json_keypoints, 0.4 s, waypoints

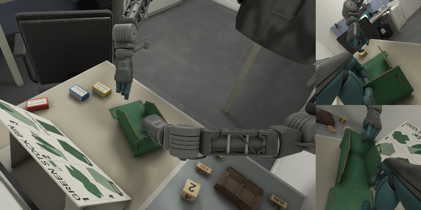R 473 -289 875, 4 10 -99, 69 72 9, 29, tips 16 17 107, 16 77 107, 6 44 74, -10 40 66. L 546 -79 885, -3 -19 -98, 21 96 -19, 0, tips 17 -34 107, 20 -48 106, 6 -45 63, -10 -43 56. Base. Camera 897 191 1503, -55 -42 -72, -70 70 13
{"right": {"points": [468.4, -300.7, 994.7, 456.0, -306.8, 873.0, 489.5, -271.6, 877.6], "thumb": [16.0, 16.7, 106.6], "index": [16.0, 77.1, 107.5], "middle": [6.1, 43.8, 74.4], "ring": [-9.9, 40.2, 66.3]}, "left": {"points": [550.2, -56.3, 1002.5, 548.5, -69.0, 882.8, 544.3, -88.2, 886.6], "thumb": [17.3, -33.5, 107.2], "index": [20.0, -47.7, 106.1], "middle": [6.4, -44.7, 62.6], "ring": [-9.9, -42.6, 56.1]}, "base": [0.0, 0.0, 0.000]}

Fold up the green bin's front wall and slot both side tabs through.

{"right": {"points": [467.2, -298.4, 973.3, 459.1, -310.8, 851.7, 481.8, -267.7, 855.7], "thumb": [16.5, 16.6, 106.8], "index": [16.3, 77.7, 107.2], "middle": [6.1, 43.8, 74.5], "ring": [-9.9, 40.3, 66.5]}, "left": {"points": [548.3, -56.4, 995.0, 546.0, -69.4, 875.3, 541.7, -88.5, 879.1], "thumb": [17.3, -47.5, 98.1], "index": [23.9, -29.8, 90.1], "middle": [6.4, -44.7, 62.5], "ring": [-10.6, -42.2, 55.8]}, "base": [-0.2, -0.1, 0.000]}
